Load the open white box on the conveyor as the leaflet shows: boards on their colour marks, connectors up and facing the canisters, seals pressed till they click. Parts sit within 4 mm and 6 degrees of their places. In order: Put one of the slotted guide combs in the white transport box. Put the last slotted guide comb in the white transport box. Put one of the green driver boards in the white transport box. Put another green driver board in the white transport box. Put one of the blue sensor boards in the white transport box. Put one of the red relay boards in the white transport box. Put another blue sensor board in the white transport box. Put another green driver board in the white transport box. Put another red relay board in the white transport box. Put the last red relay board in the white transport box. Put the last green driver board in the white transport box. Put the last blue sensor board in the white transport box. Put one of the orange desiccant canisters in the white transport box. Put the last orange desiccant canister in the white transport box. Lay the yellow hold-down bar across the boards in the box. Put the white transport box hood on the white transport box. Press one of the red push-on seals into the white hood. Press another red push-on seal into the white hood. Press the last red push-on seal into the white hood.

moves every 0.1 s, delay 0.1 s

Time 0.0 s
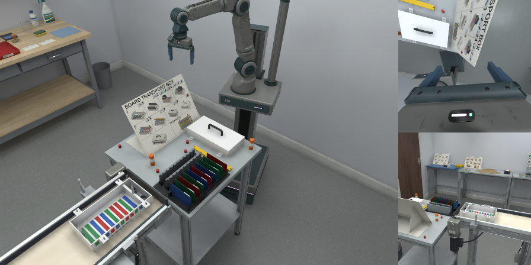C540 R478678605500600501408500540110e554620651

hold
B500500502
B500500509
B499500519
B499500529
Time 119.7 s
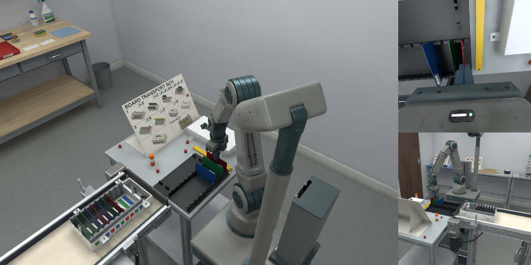C540 R523750496501600500566500575001e537622443

R498473500
R496466497
R488455491
R478449485
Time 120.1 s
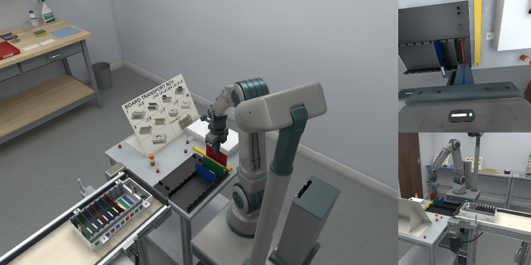C540 R522737496501600500566499575001e541620433

R466454477
R456464470
R449477466499499500500
R446487464
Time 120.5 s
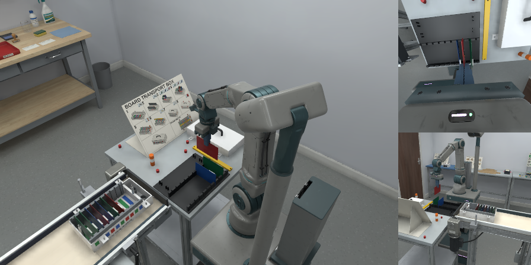C540 R508718486501600500566499575001e547618419

R445493463
R444496463
R444497462
R444497462
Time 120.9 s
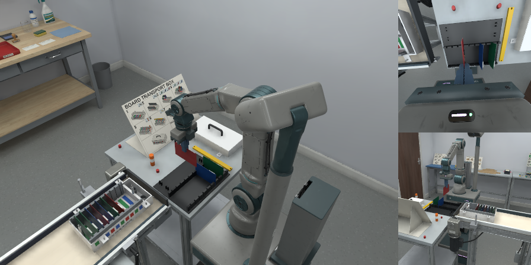C540 R481713469502600500566499575001e542618419

R444497463
R444497463
R444498463
R444498463
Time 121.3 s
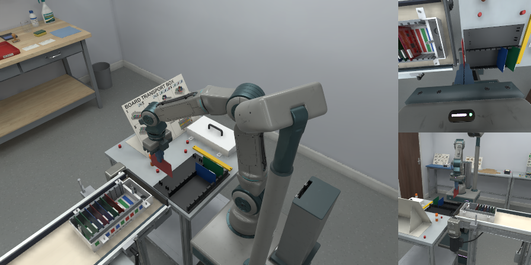C540 R460712455502600500566499575001e534619423

R447498464e465511514
R449500466
R453503469
R457507472
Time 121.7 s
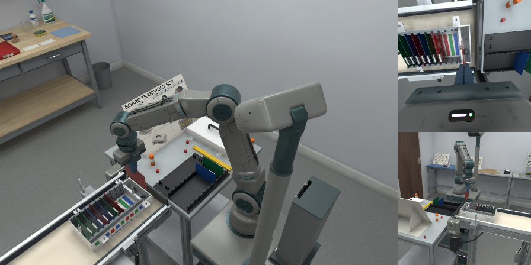C540 R434712438502600500566499575001e514626430

R469512479
R481516487
R492516495
R498515499
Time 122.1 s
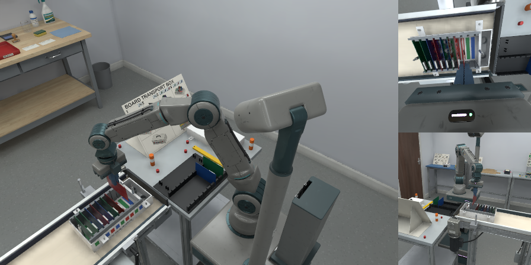C540 R422716430502600500566499575001e505630430

R500509500
hold
hold
hold
hold
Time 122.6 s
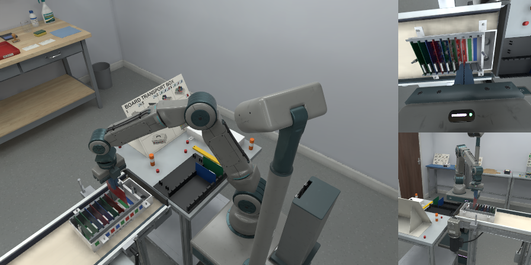C540 R421720430501600500566499575001e504631431

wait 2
R501503500
R500506500
R500508501
R500507501
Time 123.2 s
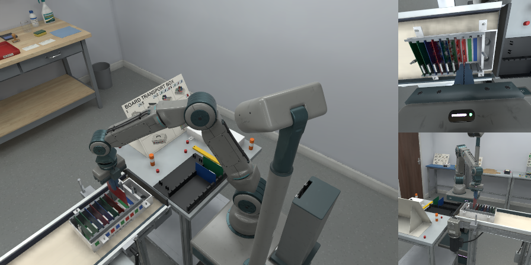C540 R421722430501600500566499575001e503631431

R500507500
R500506500
R500504500
hold
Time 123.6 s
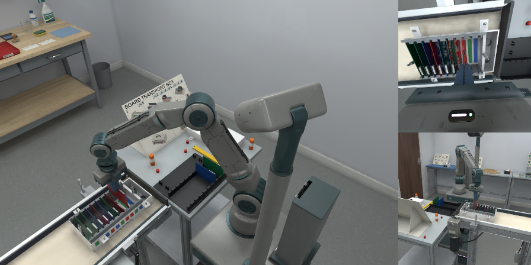C540 R421725430501600500566499575001e502632431

hold
R500507500
R500516500
R500522500
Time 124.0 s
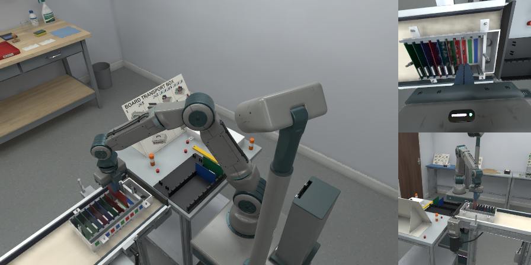C540 R422727430501600500566499575001e502632431

R500523500
R500522500
R500520500
R500516500
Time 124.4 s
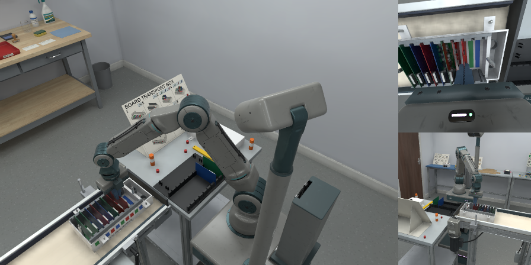C540 R421737430501600500566499575001e498635432

R500512500
hold
R500501500500500500511
hold
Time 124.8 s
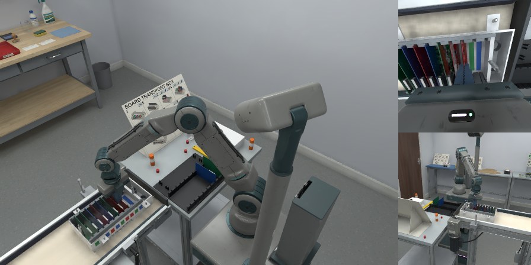C540 R421741430501600500566499575005e496636433

hold
hold
R500491500
R501482501
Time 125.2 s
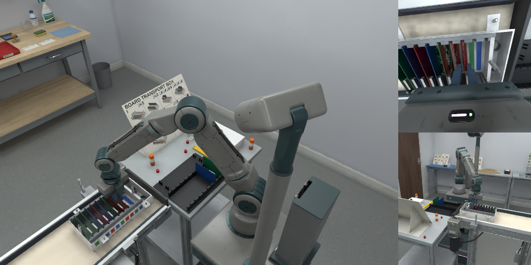C540 R421741430501600500566499575012e496636433

R502478501
R506479504
R519479513
R535480522
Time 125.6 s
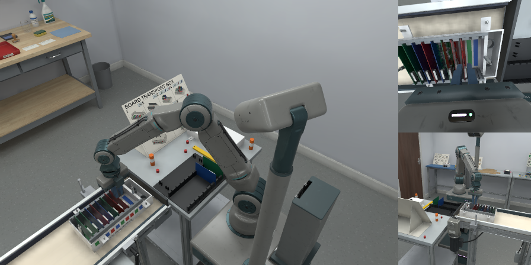C540 R423732431501600500566499575012e500633432

R547486529
R552494534500500500500
R554501536
R555504536500500500503
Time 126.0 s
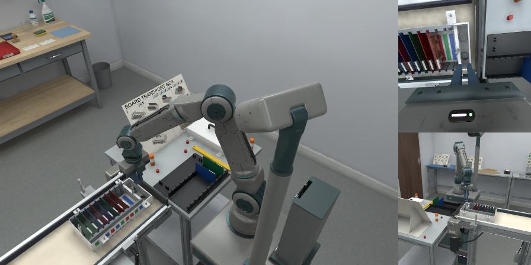C540 R444727444500600500566500575012e517625431

R556506536
R555506535
R555506535
R555506536
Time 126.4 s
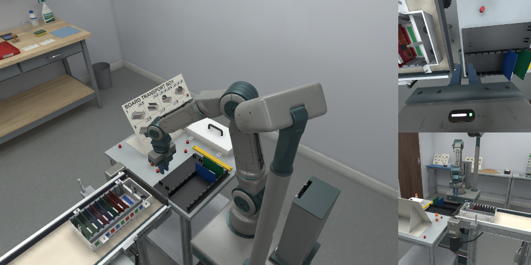C540 R472730461500600499566500575015e534620427

R555506536
R554505536501500500500
R553506535
R551507533
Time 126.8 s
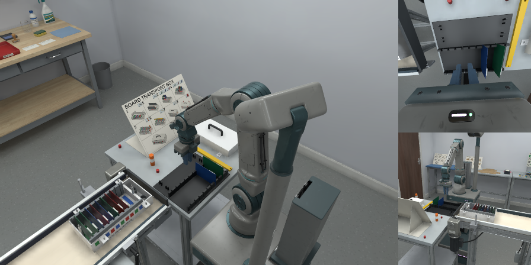C540 R496733476499600500566501575015e541619425

R548510532
R545512529
R537516524
R527519518
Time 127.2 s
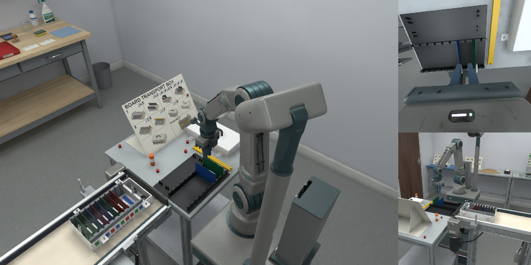C540 R513737487499600499566501575015e542619428

R514518510
R505513504
R500507500
hold
